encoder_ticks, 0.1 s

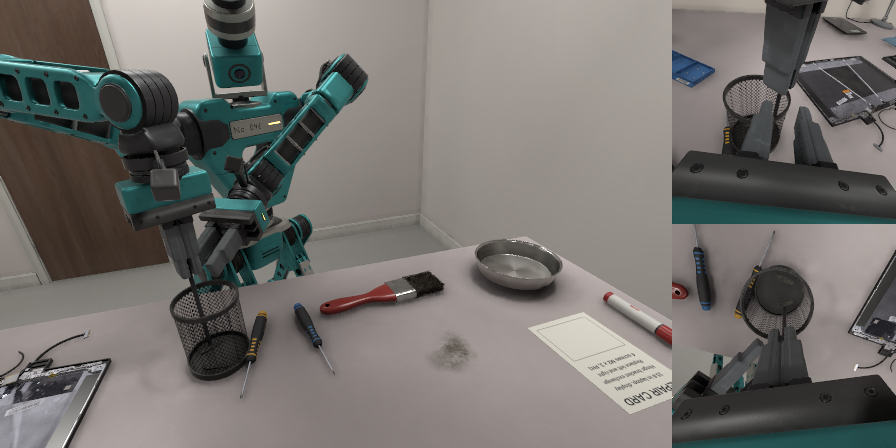R joints -31 121 32 103 -66 80 34, 422 -363 147, 2 0 -100, -12 -99 0, 5. L joints 112 -22 -120 86 5 -29 -54, 396 -330 123, 40 -85 -34, -91 -43 0, 27. Torso joints 141. Camera 846 -504 369, -64 65 -41, 73 68 -7
1693,3424,2410,3218,1300,2962,2437,5,3319,1799,680,3024,2109,1718,1430,27,141

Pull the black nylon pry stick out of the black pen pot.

1698,3418,2409,3226,1285,2945,2443,0,3319,1799,680,3024,2110,1718,1430,27,141
